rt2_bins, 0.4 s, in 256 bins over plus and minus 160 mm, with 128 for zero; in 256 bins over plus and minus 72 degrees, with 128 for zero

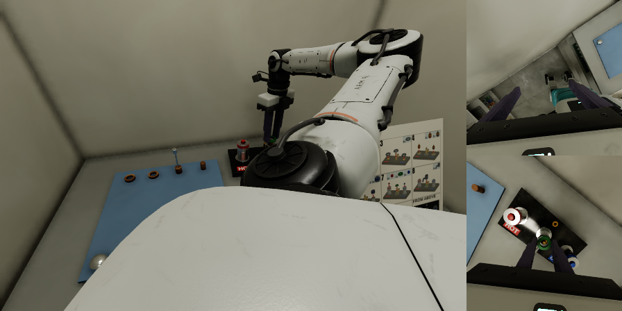R 65 -743 998, 0 0 -100, -65 -76 0, 37. L 316 199 1378, 0 0 -100, 0 -100 0, 128. Base. Head -79 37. Camera 86 -85 1390, 15 -79 -60, -98 -18 0

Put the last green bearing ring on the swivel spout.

0 128 128 116 128 128 128 192 128 128 128 128 128 128 0 128 128 128 128 128
